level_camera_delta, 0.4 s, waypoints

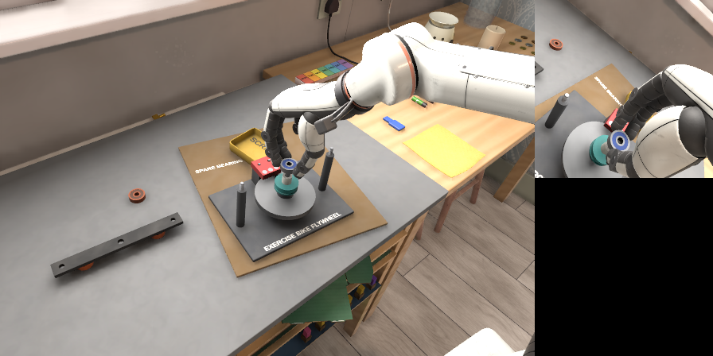R 81 504 552, -1 100 0, -67 -1 74, 24, tips 22 45 176, 34 91 178, 9 90 177, -15 61 79, -31 59 72. Base. Camera 641, 5 70 71, 100 -7 0

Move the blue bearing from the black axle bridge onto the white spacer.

R500509500500500500485t501513496i499493498m500493498r500501500l501500500 B500500500
